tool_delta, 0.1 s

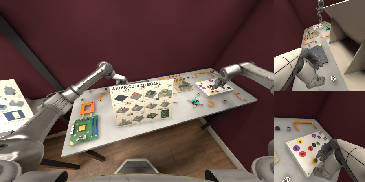R 659 553 550, -4 100 -4, 81 5 58, 30, tips 15 28 134, 25 74 135, 7 73 135, -11 44 71. L -115 551 527, 5 97 -23, -93 -4 -37, 32, tips 15 -27 134, 26 -75 136, 7 -74 136, -11 -43 71. Base. Camera 1458, 0 73 68, 100 0 0

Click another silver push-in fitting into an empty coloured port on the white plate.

R500500500500500500499t500500500i500500500m500501501r500501499 L510504532500502516501t500500500i500500500r500500500 B500500500
